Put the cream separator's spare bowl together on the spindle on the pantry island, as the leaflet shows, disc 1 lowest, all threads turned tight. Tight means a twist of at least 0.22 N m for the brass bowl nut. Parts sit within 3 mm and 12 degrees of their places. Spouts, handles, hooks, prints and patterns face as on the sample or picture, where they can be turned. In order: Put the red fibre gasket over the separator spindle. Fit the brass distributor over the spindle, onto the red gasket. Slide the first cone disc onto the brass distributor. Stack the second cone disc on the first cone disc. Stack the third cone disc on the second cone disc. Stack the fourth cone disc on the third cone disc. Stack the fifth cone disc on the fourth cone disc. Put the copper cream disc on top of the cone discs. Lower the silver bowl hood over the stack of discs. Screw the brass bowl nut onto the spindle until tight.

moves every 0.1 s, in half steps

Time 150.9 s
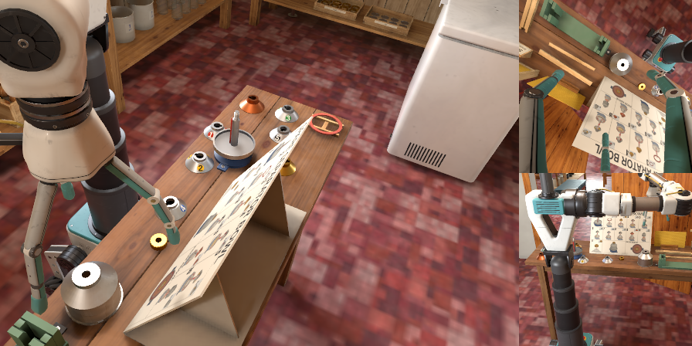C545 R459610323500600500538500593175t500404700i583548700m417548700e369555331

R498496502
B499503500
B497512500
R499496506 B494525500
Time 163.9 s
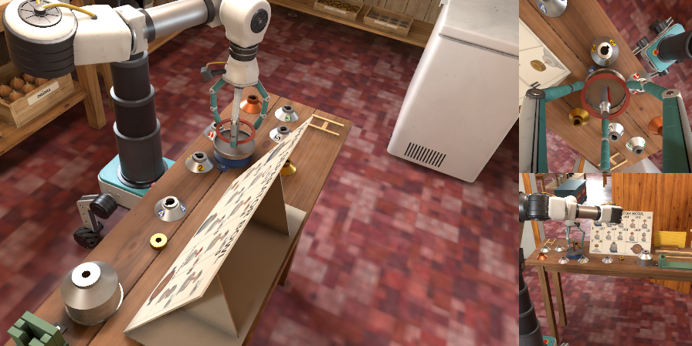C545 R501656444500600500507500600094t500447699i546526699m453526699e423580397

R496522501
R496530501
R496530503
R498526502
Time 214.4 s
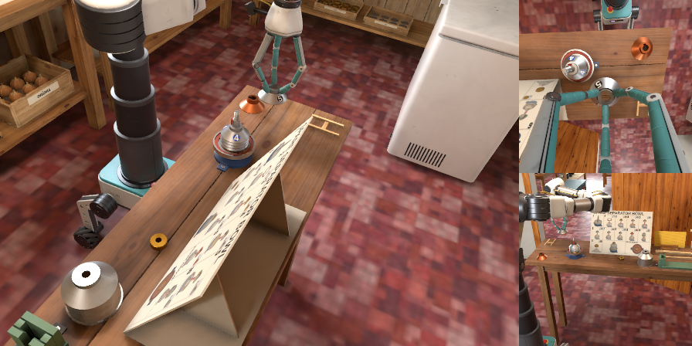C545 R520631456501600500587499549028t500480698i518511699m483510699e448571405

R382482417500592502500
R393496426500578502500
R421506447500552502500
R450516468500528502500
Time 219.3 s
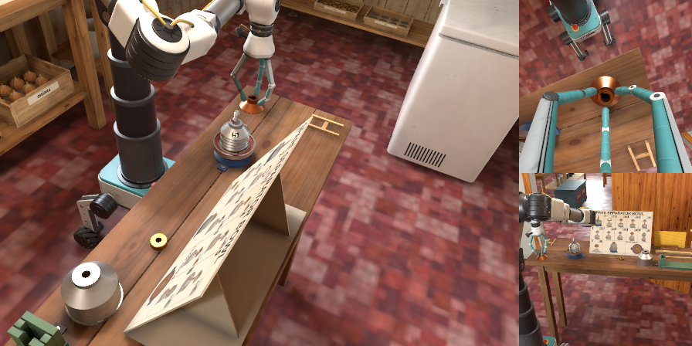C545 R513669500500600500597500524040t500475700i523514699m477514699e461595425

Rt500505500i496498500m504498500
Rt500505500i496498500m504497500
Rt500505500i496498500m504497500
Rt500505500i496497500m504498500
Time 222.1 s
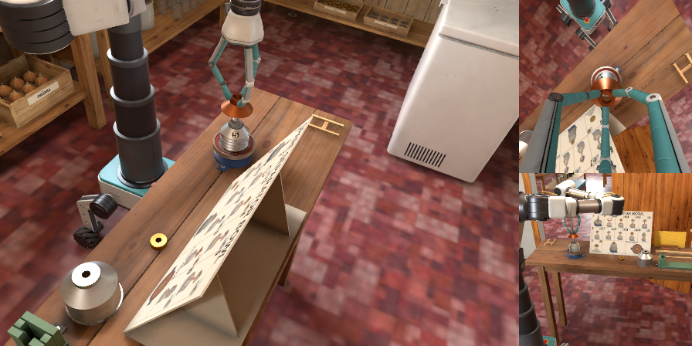C545 R500632443500600500599500488027t500483699i517511699m481510699e424568395

hold
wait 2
Rm517492494
hold
hold
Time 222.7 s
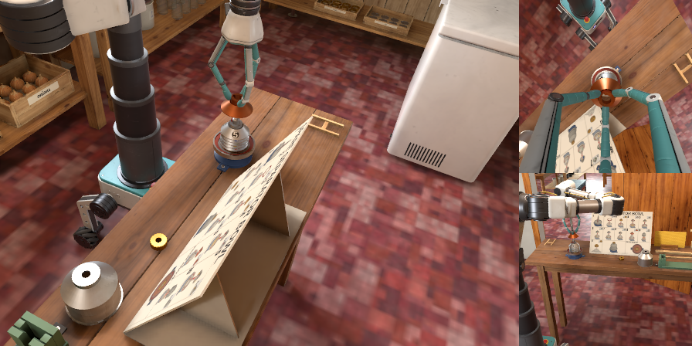C545 R500632443500600500599500488027t500483699i517511699m481511699e424568395

R499522504500498500500
R499548506
R499566504500496500500
R501566504
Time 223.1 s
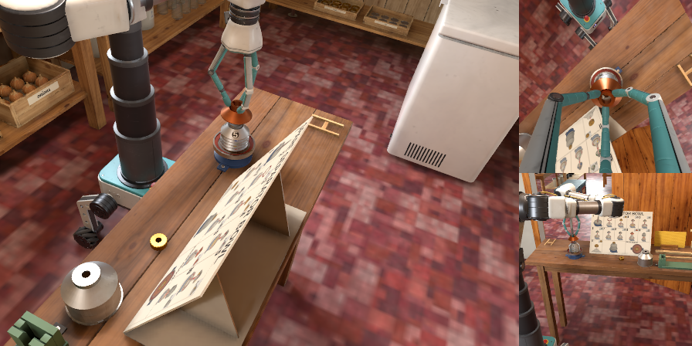C545 R500638444500600500599500489027t500483699i517511699m481511699e423571395

R498556502
R498542502e490514500
R498524502e491502497
hold
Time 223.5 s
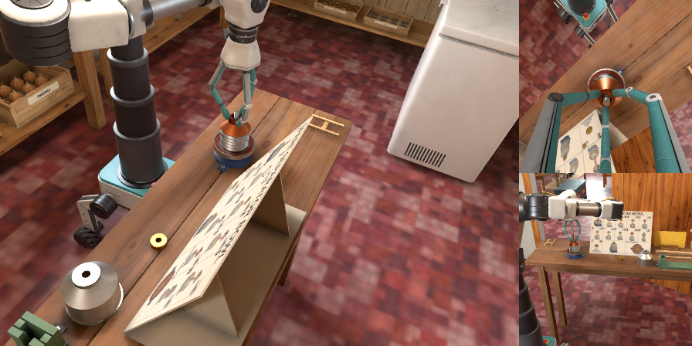C545 R500647444500600500599500490027t500483699i517511699m481511699e423574396

hold
hold
hold
Rt500504499i492497498m509496497
R499492504t500501500i500500501m500500501
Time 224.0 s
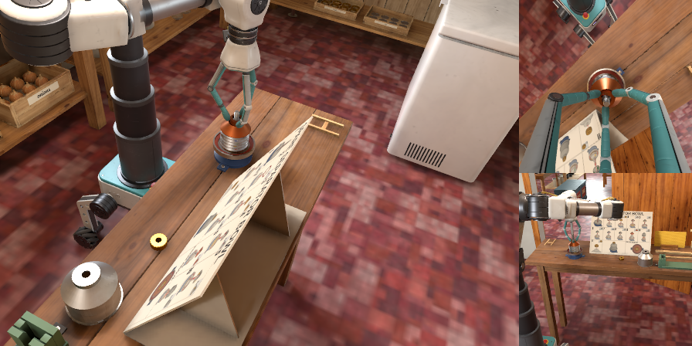C545 R500647444500600500599500490028t500483699i517511699m481511700e423574396

R499472504t500499500i501500500m499500500
R496452501t500498500i501501500m499500500
R489436482t500498500i501501499m499501499
R476434458t500497500i502501500m498501500
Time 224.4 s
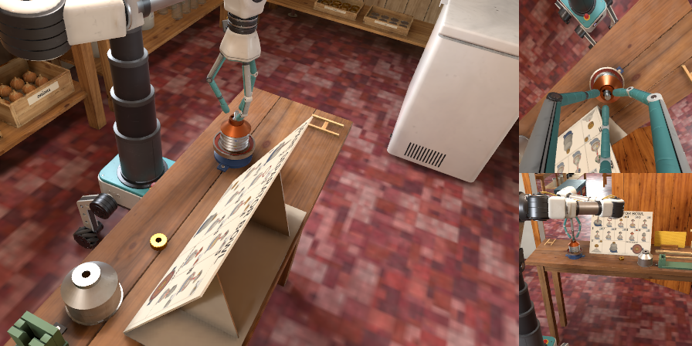C545 R500640442500600500599500490032t500480699i519512699m479512700e422571395

R458448422500498500500t500490500i508504500m493504500
R440468393502496500500t500485500i512506500m489506500
R429490373502494500500t500482501i515508500m486508500
R423502363500494500500t500483501i515508500m485508500
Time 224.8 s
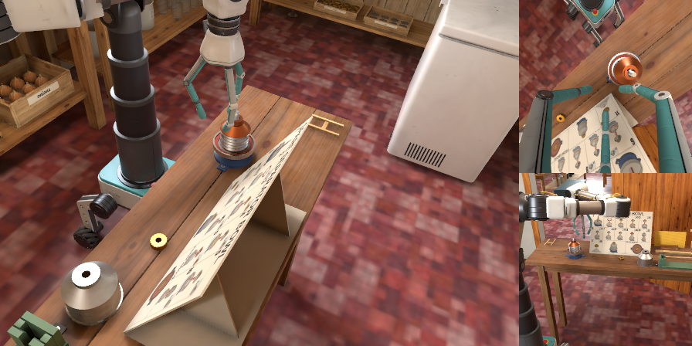C545 R490635424501600501600499492066t500461700i534520699m466520700e406566392

R424506361498494500500t500483500i515508500m485509500
R424506361t500483500i515509500m485509500
R424506361498496500500t500484500i515508500m486508500
R424506361500494500500t500490500i509505500m492505500
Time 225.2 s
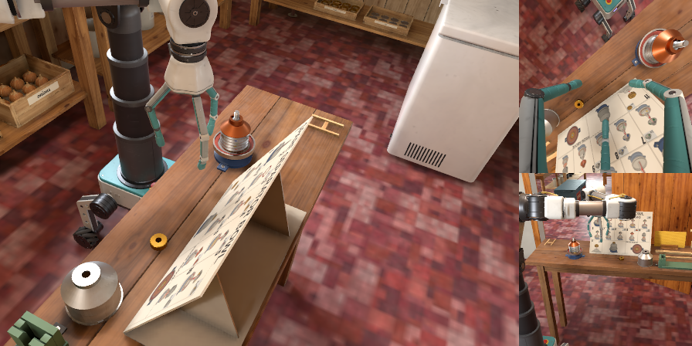C545 R479636403501600500600499494105t500441700i551529700m449530700e387561392

R425508363
R425508363498494500500
R424508361498494500500
R424506361498494500500
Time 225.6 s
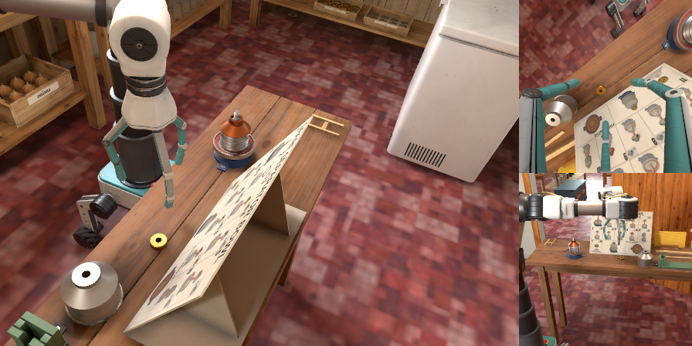C545 R466638379500600501600500498113t500437700i554531700m446532700e375556394

R424504361498494500500
R425506363
R424508361498496500500
R427512367498496500500
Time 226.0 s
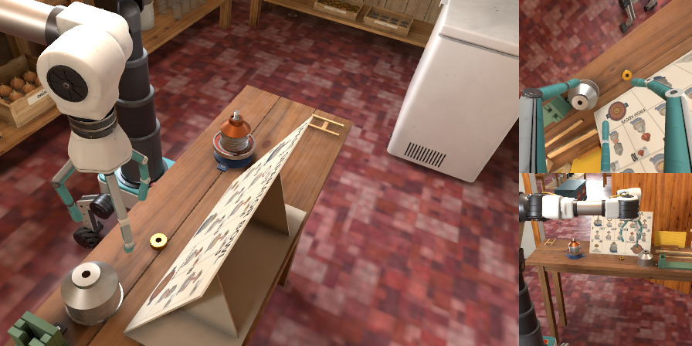C545 R451640353500600501600500501113t500437700i555531700m446532700e370554395

R435532386498496500500
R448552412498496500500
R468560447
R483554475
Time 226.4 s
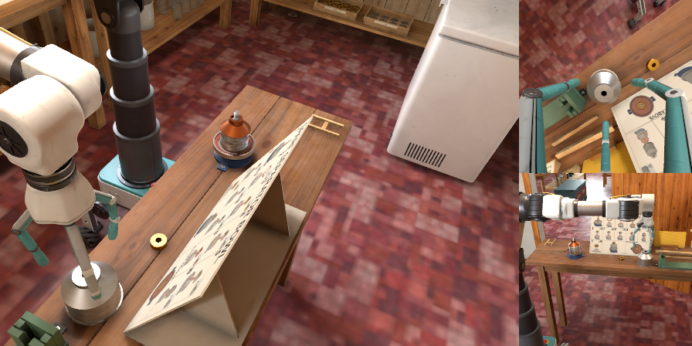C545 R443649338500600501600500503113t500437700i555531700m446532700e372556395

R495534493
R498518500
hold
hold
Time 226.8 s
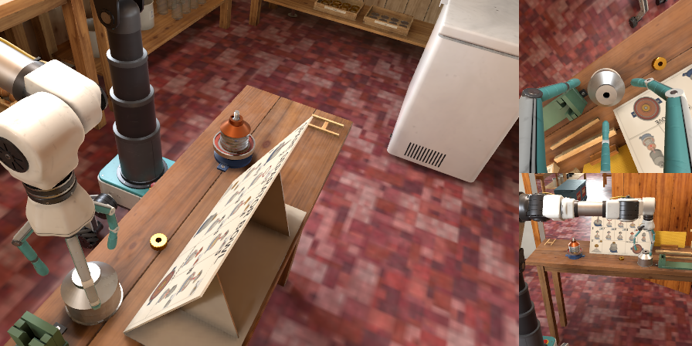C545 R443652337500600500600500503113t500437700i555531700m446532700e373557395

hold
R499516506
R501536508
R501562508
R501574506
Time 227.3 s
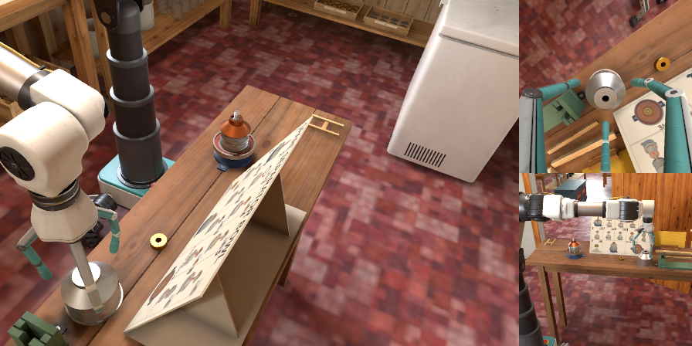C545 R443656337500600500600500503113t500437700i555531700m446532700e374558394

R499566504
R496546503
R498522502
R498508502e511500496
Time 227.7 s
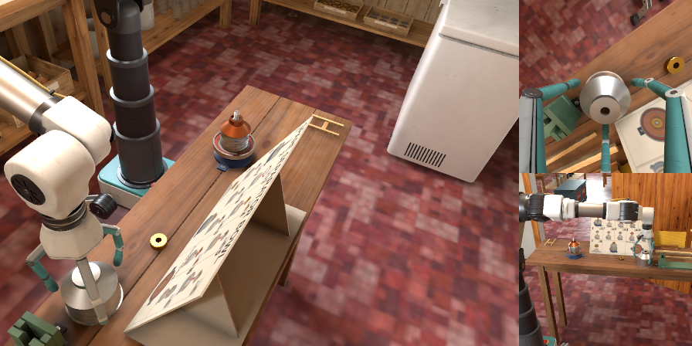C545 R443667338500600500600500503113t500437700i555531700m446532700e376561394

hold
hold
hold
hold
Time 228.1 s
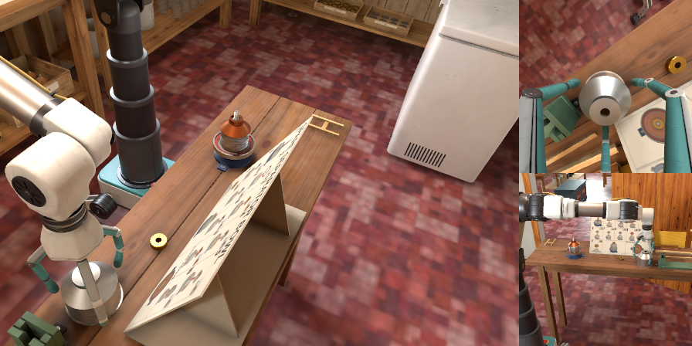C545 R443668338500600500600500503113t500437700i555531700m446532700e377560394

hold
Rt500505500i495497500m504497500
Rt500511500i491495500m509495500
Rt500511500i490494500m509494500
Rt500511500i490494500m510494500
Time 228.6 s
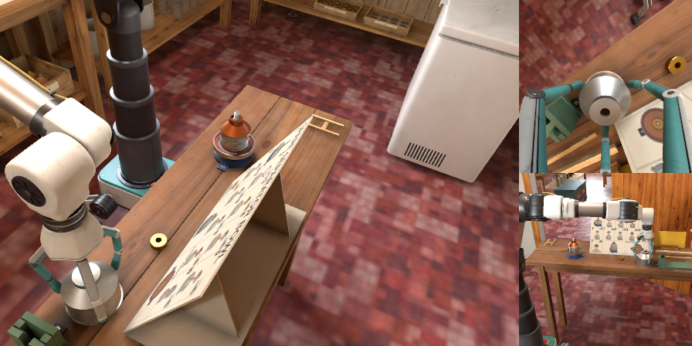C545 R443668338500600500600500503094t500447700i546527700m453527700e377560394

Rt500502500i497499500m502499500
Rt500508499i490494499m509495499
Rt500516498i480488497m520489497
Rt500522497i473484495m527485495
hold
hold
Ri473484495
hold
R499494504
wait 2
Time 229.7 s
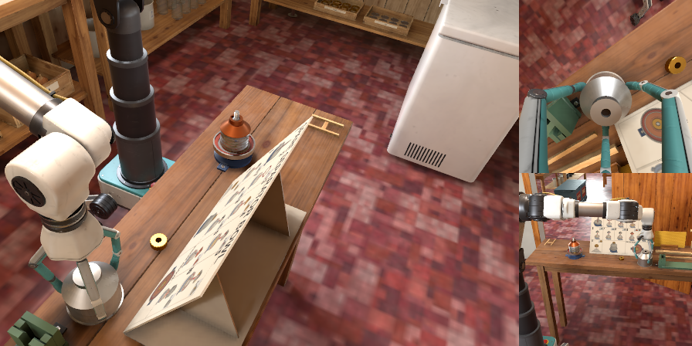C545 R443668338500600500600500503086t500451699i543525699m457525699e377560394

R498470502
R501442504
R504398509
R508366521
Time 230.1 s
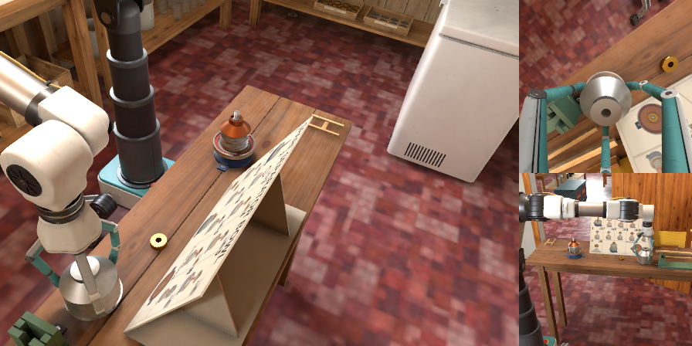C545 R443661338500600500600500503086t500451699i543525699m457525699e374558394

R517348540
R529350560
R544368588
R557394612
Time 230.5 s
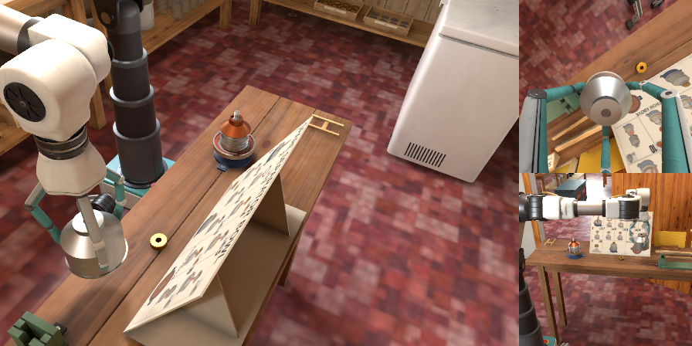C545 R447639344500600500600500503086t500451699i543525699m457525699e369554396

R566426632
R572454644
R577478649
R577490649
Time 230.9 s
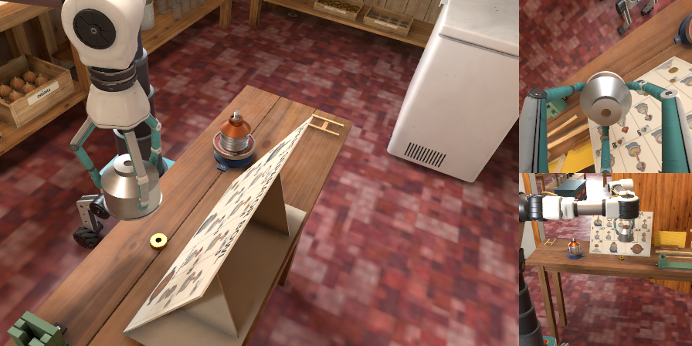C545 R460627368500600499600500503086t500451699i543525699m457525699e371554395

R578496651
R578496651
R578496653e572520485
R578496653
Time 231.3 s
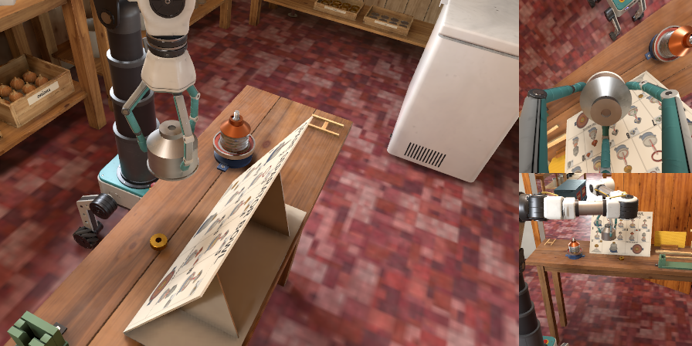C545 R474628393500600500600500503086t500451699i543525699m457525699e382557392

R578494651
R578494651
R578496651
R577496649
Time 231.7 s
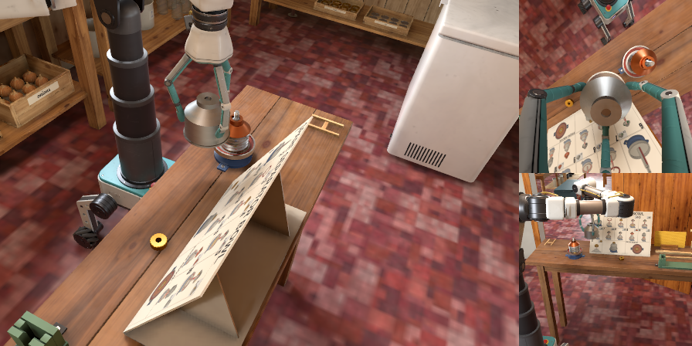C545 R487627418500600500600500503086t500451699i543525699m457525699e400562391

R572496644e621526515
R566496630e613518520
R548506599
R530514564
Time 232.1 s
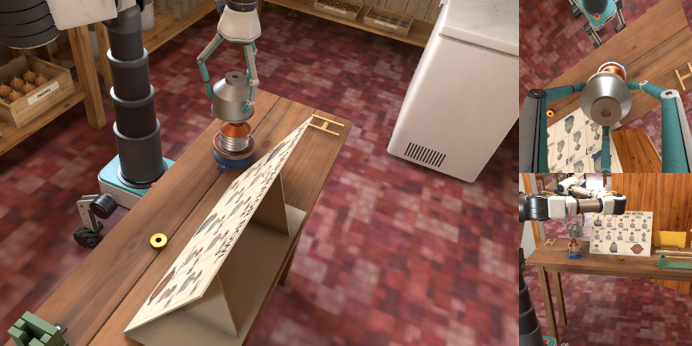C545 R499628440500600500600500503086t500451699i543525699m457525699e421566394

R512512530
hold
R499498504
hold
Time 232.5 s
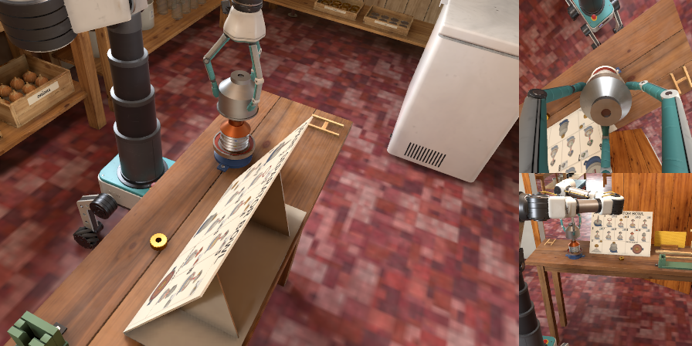C545 R501630443500600500600500503086t500451699i543525699m457525699e424567395

Ri473485495
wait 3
R496498503
hold
hold
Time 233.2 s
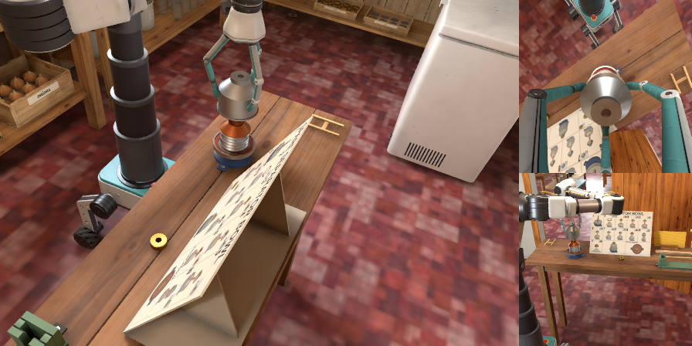C545 R501630443500600500600500503086t500451699i543525699m457525699e424567395

hold
R499514504
R499536504498500500500
R499564504
